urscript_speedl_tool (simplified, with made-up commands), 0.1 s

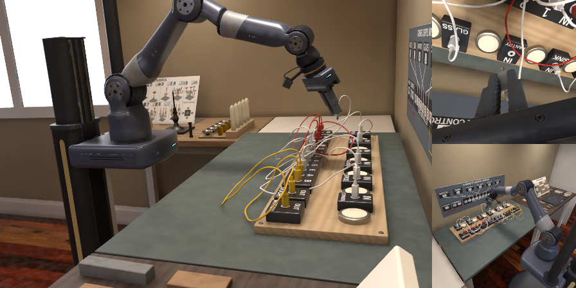R 328 190 1157, 44 90 3, -27 10 96, 12. Base. Camera 1187, -2 22 97, 100 7 0

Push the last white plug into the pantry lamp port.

speedl(in_tool([-0.069, 0.038, 0.231, -0.05, -0.45, 0.34]), a=5)
rq_move(255)
set_base([0.000, 0.000, 0.00])
